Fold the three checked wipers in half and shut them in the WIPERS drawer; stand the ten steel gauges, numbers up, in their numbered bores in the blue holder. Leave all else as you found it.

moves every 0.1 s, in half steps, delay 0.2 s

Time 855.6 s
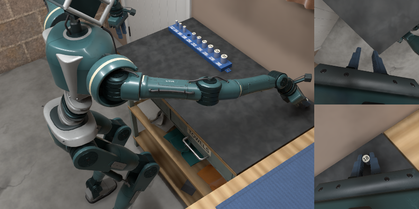C545 R638764506570570512516500401017e532709472 L441759633508600505456508411030e363699642

R498486500
R492470502
R476454505500496500500
R455452511500492500500
R437458523500492502500
R427468533500492502500
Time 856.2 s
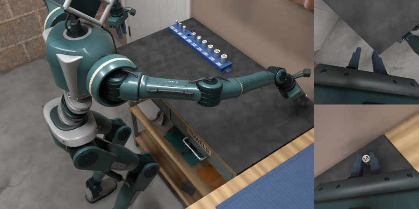C545 R633756508570570514519500402017e532703462 L441759633508600505456508411030e363699642

R426480539500490500500
R427490541500490500500
R426494546500488500500
R424496550500488500500
R421496555500488502500
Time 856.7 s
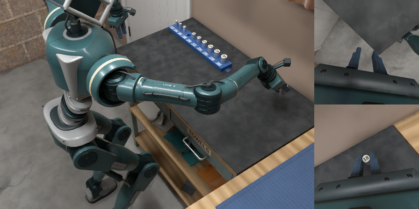C545 R614751518568570520528500404017e529698451 L441759633508600505456508411030e363699642

R420496559500488502500
R419496563500488500500e501488506
R420496567500488500500
R420498569498488500500
R421498573500488500500
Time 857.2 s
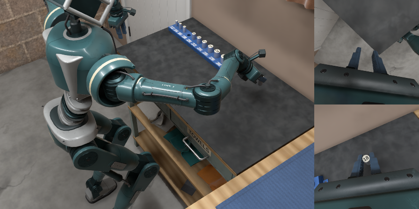C545 R593750534566571527538500407017e529696451 L441759633508600505456508411030e363699642

R426500576500488500500
R428498578500486500500
R432498579500486500500
R435500580500488502500
R437500582500488502500
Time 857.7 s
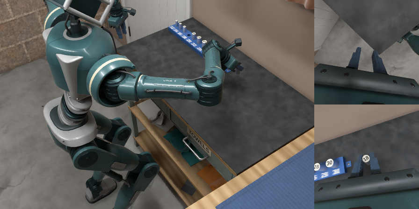C545 R573749554562570534548500412017e531697462 L441759633508600505456508411030e363699642

R437500582500488500500
R437500582500488500500
R435498584500488500500e497494576
R438498586500490500500
R440498586500490500500
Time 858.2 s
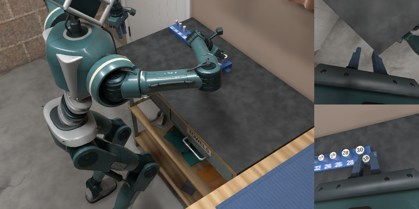C545 R556749576558571540557500418017e532697481 L441759633508600505456508411030e363699642

R439500584502488500500
R439500584502488500500
R441498583500488500500
R443498583500490500500
R445498582500490500500
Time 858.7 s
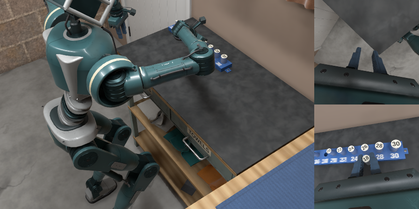C545 R540749599553571546565500424017e528697501 L441759633508600505456508411030e363699642

R446498584500490500500
R449496590502490500500
R452496595502490500500
R464496593500490500500
R476496584500490500500
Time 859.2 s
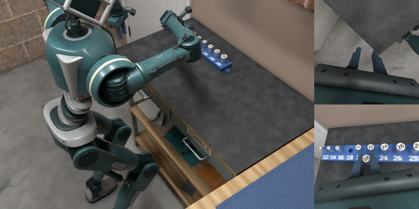C545 R527749622549571551572500430017e516699522 L441759633508600505456508411030e363699642

R499502566502492500500
R516512550502494500500
R528526537
R528534527
R517534513502498500500
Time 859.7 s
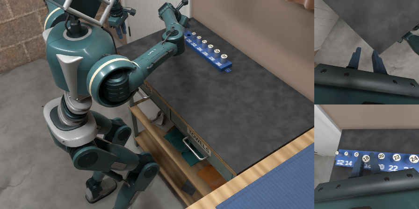C545 R527751639546571553576500435017e503703535 L441759633508600505456508411030e363699642

R507524503
R504512499500500498500
hold
hold
hold
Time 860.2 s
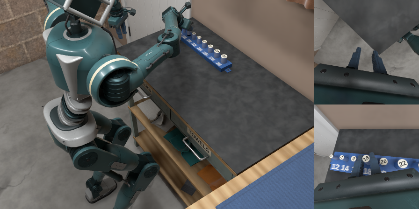C545 R529757641546571554576500435017e500707537 L441759633508600505456508411030e363699642

hold
R502502500
hold
R502502500
R500502500
R500504500
hold
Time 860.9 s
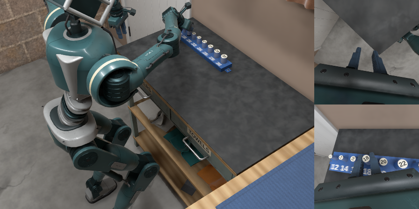C545 R529757641546571554576500435017e500707537 L441759633508600505456508411030e363699642

R500502500
R500502500
R500504500
hold
R498502500
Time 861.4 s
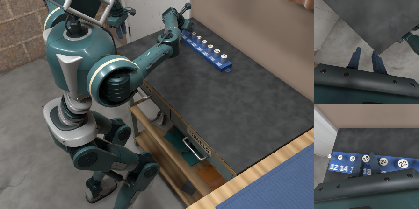C545 R529758641546571554576500435017e500708537 L441759633508600505456508411030e363699642

R498502500
R500504500
hold
R500506498
R500504498
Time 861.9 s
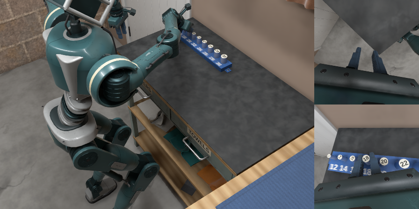C545 R529759641546570554576500435017e499708537 L441759633508600505456508411030e363699642

R500506498
R500506500
R500506500
R500506498
R500506498
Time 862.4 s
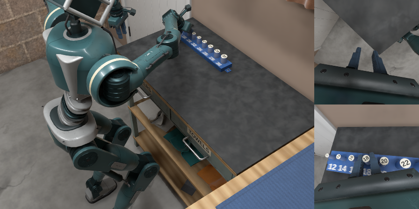C545 R529761641546571554576500435017e499709538 L441759633508600505456508411030e363699642

R500506498
R500506498
hold
R500504498
R500504498
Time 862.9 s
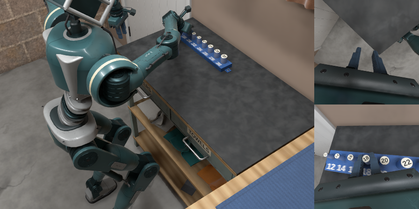C545 R529762641546570554576500435017e499710538 L441759633508600505456508411030e363699642

R500504500
R500506500
R500508498
R500500500
hold
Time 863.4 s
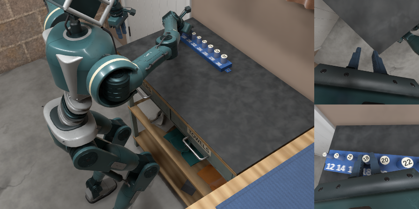C545 R529762641546570554576500435017e498710538 L441759633508600505456508411030e363699642

hold
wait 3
R500502500500500500510
R500502500500500500506
hold
hold
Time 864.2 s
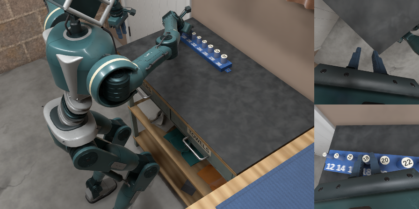C545 R529762641546571554576500435024e498710538 L441759633508600505456508411030e363699642

R500498500
R497494496
R494486491
R491478487
R487472484
R481466477
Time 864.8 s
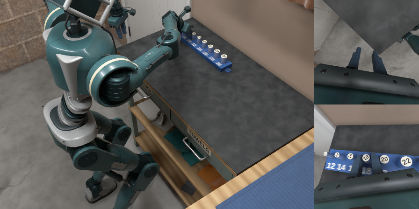C545 R528760640546570554576500435023e501708536 L441759633508600505456508411030e363699642

R476462470500500500540 L500500500500500500540
R472464461500500500540 L500500500500500500540
R470470451498500500540 L500500500500500500540
R470476443498500502540 L500500500500500500540
R469476437500500502540 L500500500500500500540
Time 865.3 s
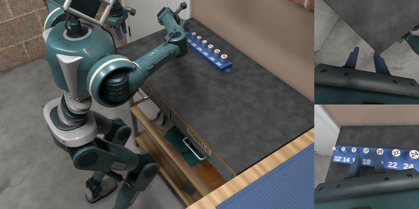C545 R522752632546570554576500435039e511700528 L441759633508600505456508411048e363699642

R472482432498502502540 L500500500500500500540
R473488428496504503540 L500500500500500500539
R476490423495506505540
R478492419493506506500
R481494416493506506500
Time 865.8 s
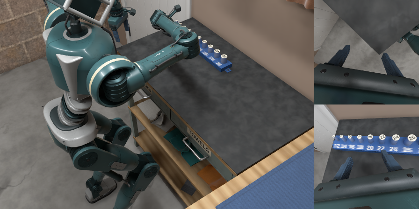C545 R514746614546572553575501434084e520694516 L441759633508600505456508411093e363699642

R483494414493508506500
R486494411493508506500
R488496411493508506500
R492498410493508507500
R494498411493506507500
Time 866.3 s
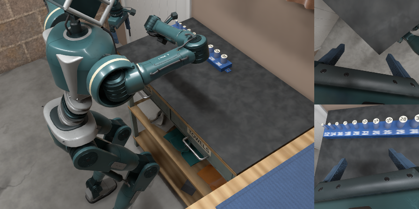C545 R510744591545576546571500430110e526690503 L441759633508600505456508411110e363699642

R499498413495506505500
R501500416495506505500
R502502420495506505500
R505502425495506503500
R504500450495504503500
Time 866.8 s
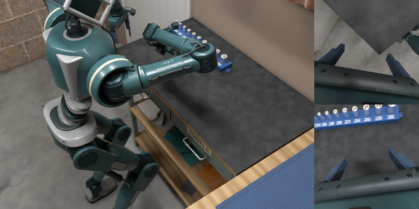C545 R509744568544580540567501426110e531689486 L441759633508600505456508411110e363699642

hold
hold
hold
hold
hold
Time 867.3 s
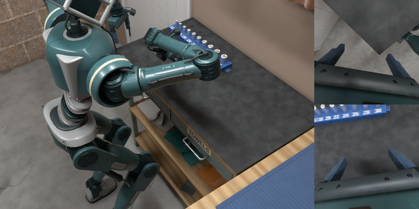C545 R509744560543582537565500424110e531689481 L441759633508600505456508411110e363699642

hold
hold
hold
hold
hold
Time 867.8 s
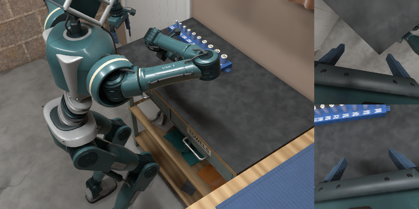C545 R509744560543582537565500424110e531689481 L441759633508600505456508411110e363699642

hold
hold
